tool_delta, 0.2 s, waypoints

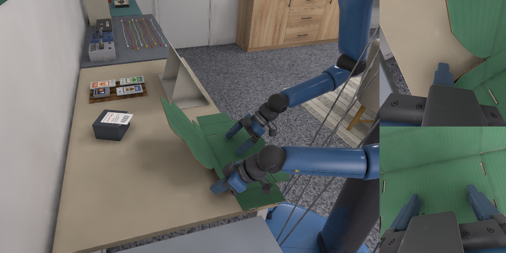R 165 671 815, -69 70 -18, -25 0 97, 94. L 73 658 572, -62 76 20, 37 6 93, 0. Base. Camera 1492, -1 58 81, 100 1 0

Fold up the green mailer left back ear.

R489501505500497500500 L489520480498497495501 B500500500
